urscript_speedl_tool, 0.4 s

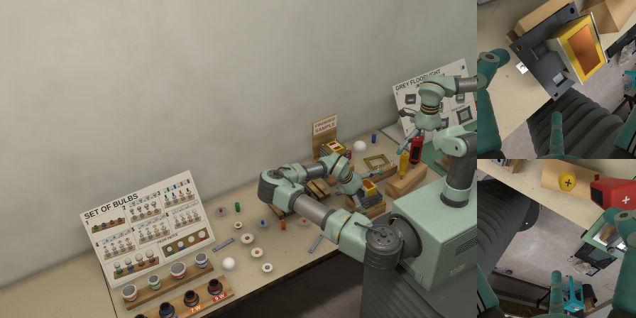R 553 1070 1294, 0 100 -1, 90 0 44, 142, tips 0 -112 126, 62 35 146, -61 35 146. L 322 1232 1225, 45 87 22, 78 -50 39, 142, tips 0 112 126, 61 -35 147, -62 -35 146. Base. Camera 1344, -7 63 77, 99 12 0

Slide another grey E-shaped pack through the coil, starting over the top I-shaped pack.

speedl(in_tool([0.000, -0.001, 0.000, 0.00, 0.00, 0.00]), a=5) # right
rq_move(0) # right
set_thumb([0.000, 0.000, 0.000]) # right
set_index([0.000, 0.000, 0.000]) # right
set_middle([0.000, 0.000, 0.000]) # right
speedl(in_tool([-0.064, 0.043, 0.023, 0.00, 0.00, 0.00]), a=5) # left
rq_move(0) # left
set_thumb([0.000, 0.000, 0.000]) # left
set_index([0.000, 0.000, 0.000]) # left
set_middle([0.000, 0.000, 0.000]) # left
set_base([0.000, 0.000, 0.000])
